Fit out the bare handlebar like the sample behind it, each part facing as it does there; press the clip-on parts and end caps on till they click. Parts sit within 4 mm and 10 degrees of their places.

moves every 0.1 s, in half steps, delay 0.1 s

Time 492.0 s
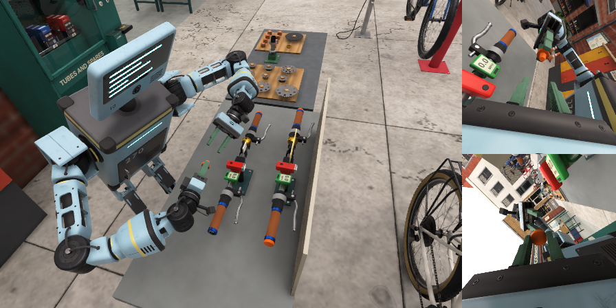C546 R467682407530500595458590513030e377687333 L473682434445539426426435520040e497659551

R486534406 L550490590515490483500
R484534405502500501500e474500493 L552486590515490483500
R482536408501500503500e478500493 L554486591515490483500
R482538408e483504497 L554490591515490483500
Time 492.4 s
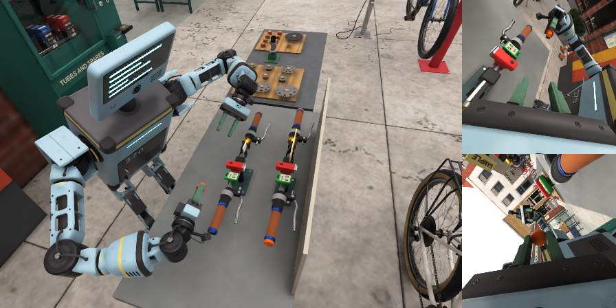C546 R463689386530499595458589514030e370688331 L484680453456552427419443509040e486664566

R485544411501500503500 L554504591515490483500
R490546411502500504500 L552516590515490483500
R501558420501500506500 L546522581515492488500
R512566432501500506500 L539522567511494490500
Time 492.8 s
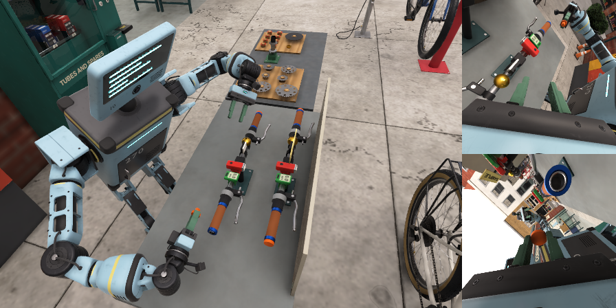C546 R459698366530499595456588515030e368690331 L495681472468564430412453497040e477670575

R522566450 L529516549506496494500
R523554467500500504500 L518510532504498498500
R514534481 L509502515
R506516490
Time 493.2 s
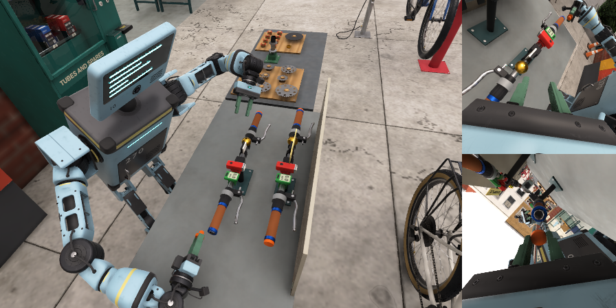C546 R462711355530499595453587515030e378694335 L501684484473569432410457492040e472673579

R503506495500500500500
hold
hold
hold
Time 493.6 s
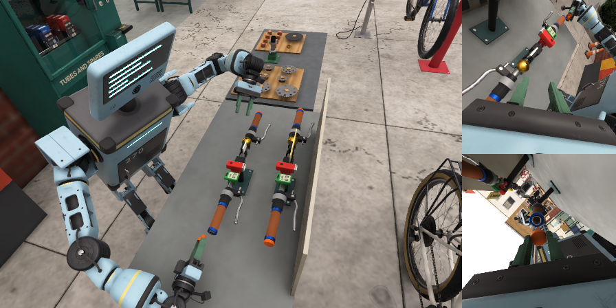C546 R463713353530500595452587515030e381695337 L502684484474569433410457492040e472673579

hold
R510504504
R521510508
R526514511500502500500
R524512510
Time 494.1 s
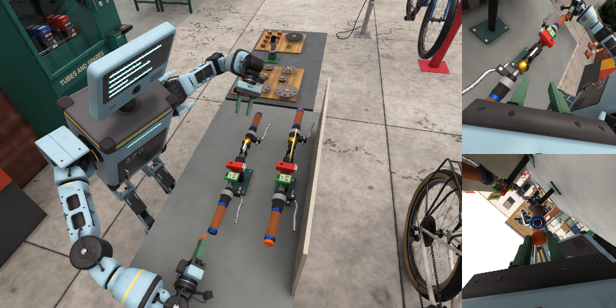C546 R465714354530500595452587515030e384695338 L502684484474569433410457492040e472673579

R515508510
R509502513500502500500
R504500512
R503500511
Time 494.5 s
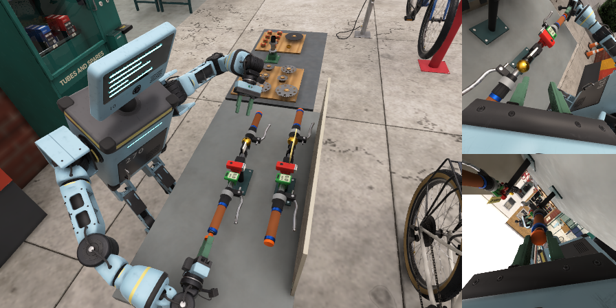C546 R469716356531500595453587516030e386696340 L502684484474569433410457492040e472673579

R502500508
R502500508
hold
hold
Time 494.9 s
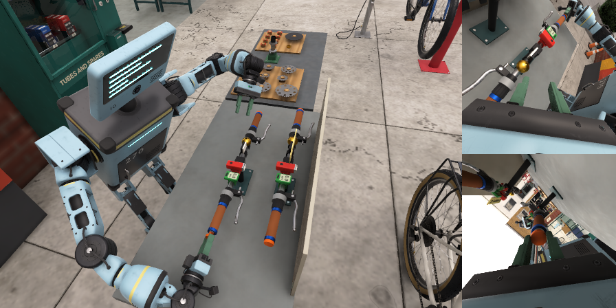C546 R469716358532500595453587516030e385697339 L502684484474569433410457492040e472673578

hold
hold
R502498508
R505498518
R507498523
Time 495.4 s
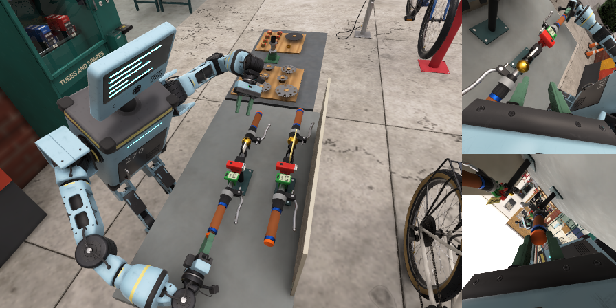C546 R470716359532500595453587516030e385697339 L502684484474569433410457492040e472673579

R507498523
R508498529
R509498534
R509498534 L501502506
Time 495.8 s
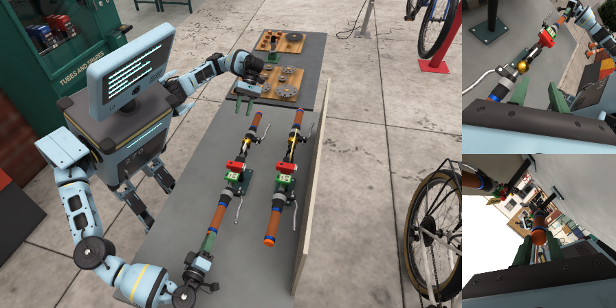C546 R470716360533500594453587517030e384697339 L501684483474569433410457492040e472673578

hold
hold
hold
R504498517
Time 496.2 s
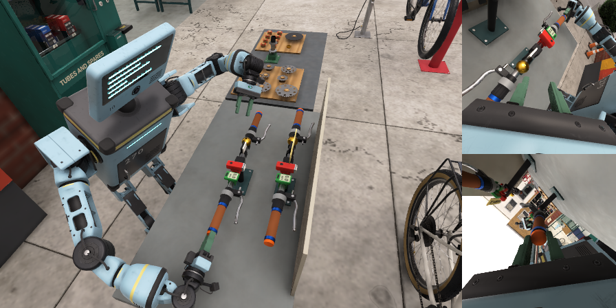C546 R470716360533500594453587517030e384697339 L501684483474569433410457492040e472673578

R499500502500500500517
R500500500
hold
hold
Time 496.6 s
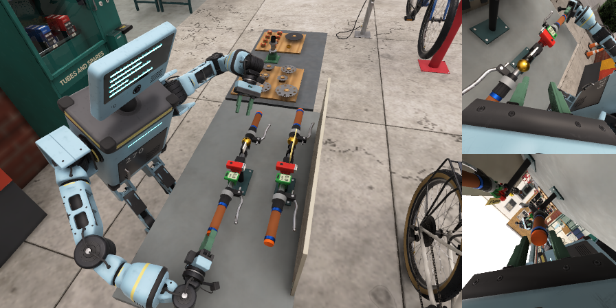C546 R471716361533500595453587516047e384697339 L502684485474569432410457492040e472673579

hold
R498500499
hold
hold
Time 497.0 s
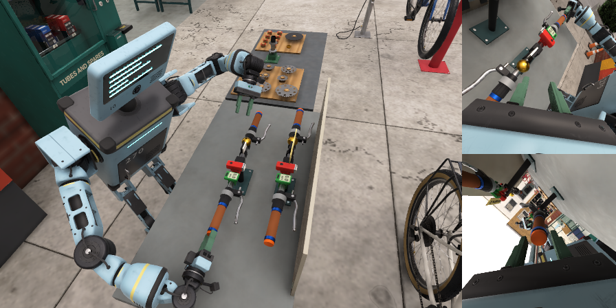C546 R470716361533500594453587516047e384697339 L502684484474569433410457492040e472673579

hold
R485494493
R468486487496500500500
R444478479474498500500e434456459
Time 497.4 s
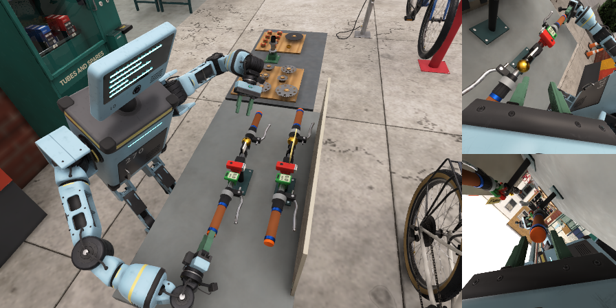C546 R468715359533500594453587516047e383697338 L502684484473569433410457492040e472673579

R428474476450496501500
R419472475432494502500
R417474478426490505500
R417472478424486504500
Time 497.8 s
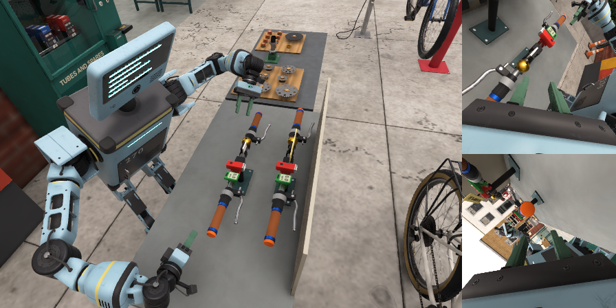C546 R453710355529537588451585481047e366684329 L502684484474569433410457492040e472673579

R416474480426484505500
R416476480426482505500
R417476478425480507500
R421476476426478508500
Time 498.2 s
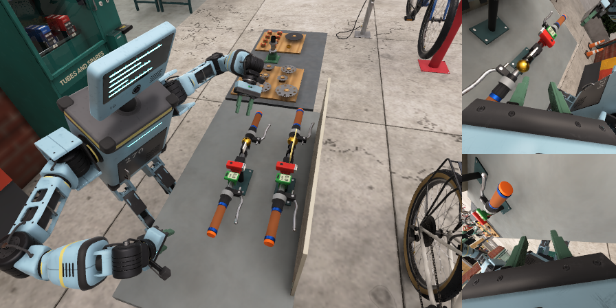C546 R435704350518580558453558433047e350668326 L502684484473569433410457492040e472673579

R428474476430478510500
R434474477438480513500e477458507
R440476479449484513500
R451482484465488511500
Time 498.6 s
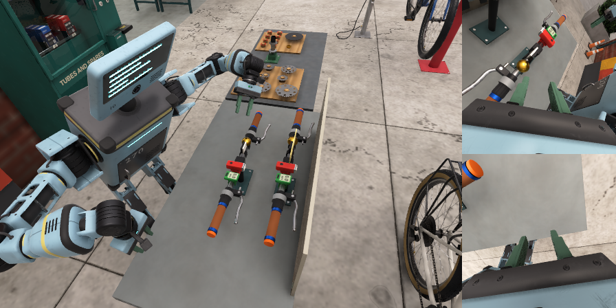C546 R419698346505599514462515409047e342658327 L502684484473569433410457492040e472673579

R464486489479492508500
R481492493490496505500
hold
L500500500
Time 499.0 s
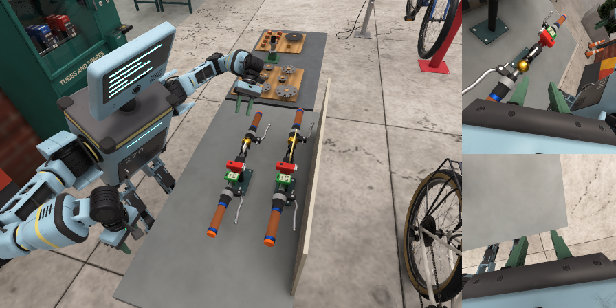C546 R413696344500600500467500406047e339655327 L502684484474569433410457492040e472673579

hold
hold
hold
hold
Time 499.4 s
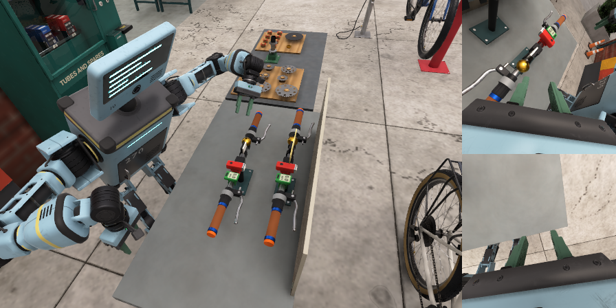C546 R413696344499600500467500406047e339655327 L502684484474569433410457492040e472673579

hold
hold
hold
hold
